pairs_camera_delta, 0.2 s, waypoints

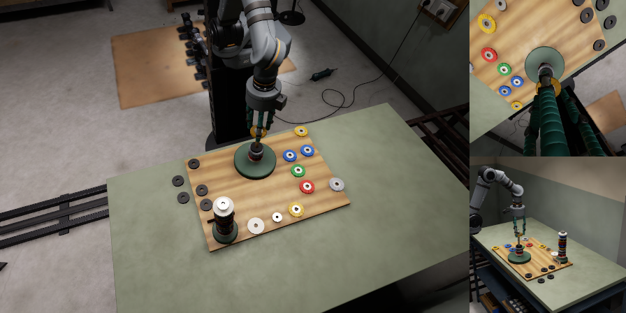R 82 -91 902, 0 56 83, -91 35 -24, 56. Base. Camera 914, 0 -56 -83

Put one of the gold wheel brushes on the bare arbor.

position x=+0 y=+24 z=+34 rotation rx=-0.1 ry=+0.2 rz=-0.2 grip=-6 | base forward=+0 left=+0 turn_left=+0.0
